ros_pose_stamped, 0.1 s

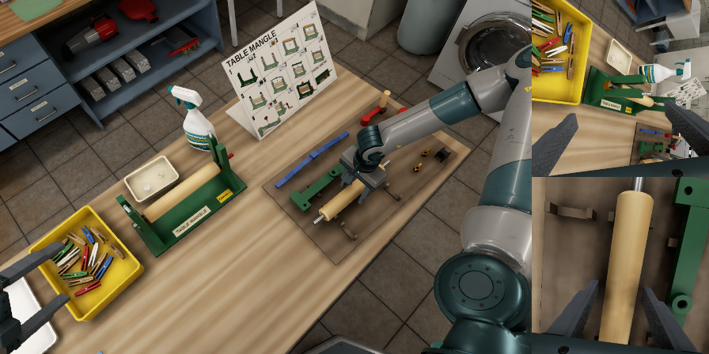R 252 -601 41, 0 0 -100, 86 -51 0, 64. L 797 -76 299, 1 -79 -62, 1 -62 79, 128. Base. Camera 313 -73 994, 20 -45 -87, -94 -34 -4
right_pose: {position: {x: 0.2515, y: -0.6006, z: 0.0415}, orientation: {x: 0.869, y: 0.494, z: 0.001, w: 0.001}}
right_gripper: {position: 0.0644}
left_pose: {position: {x: 0.7970, y: -0.0761, z: 0.2991}, orientation: {x: 0.899, y: 0.007, z: 0.003, w: 0.437}}
left_gripper: {position: 0.1280}
base: {forward: 0.0000, left: 0.0000, turn_left: 0.000}

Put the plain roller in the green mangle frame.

right_pose: {position: {x: 0.2521, y: -0.6006, z: 0.0412}, orientation: {x: 0.869, y: 0.494, z: 0.001, w: 0.001}}
right_gripper: {position: 0.0190}
left_pose: {position: {x: 0.7970, y: -0.0764, z: 0.2991}, orientation: {x: 0.899, y: 0.007, z: 0.003, w: 0.437}}
base: {forward: 0.0000, left: 0.0001, turn_left: 0.000}
